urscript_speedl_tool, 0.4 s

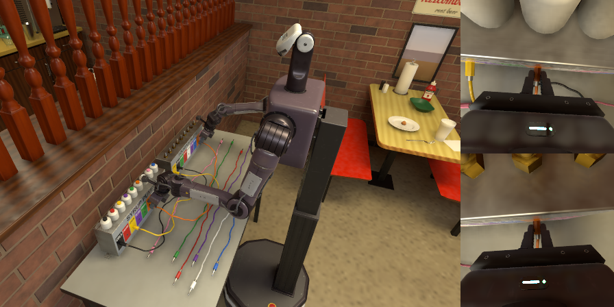R -138 1036 1508, -40 91 14, 30 -1 95, 13. L -321 1033 956, -41 91 12, 31 1 95, 13. Base. Camera 1878, 3 60 80, 100 -5 0

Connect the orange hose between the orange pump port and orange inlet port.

speedl(in_tool([-0.053, 0.002, -0.007, 0.01, -0.12, 0.01]), a=5) # right
rq_move(254) # right
speedl(in_tool([-0.051, -0.001, -0.009, -0.01, -0.12, 0.00]), a=5) # left
rq_move(254) # left
set_base([0.005, 0.000, 0.002])
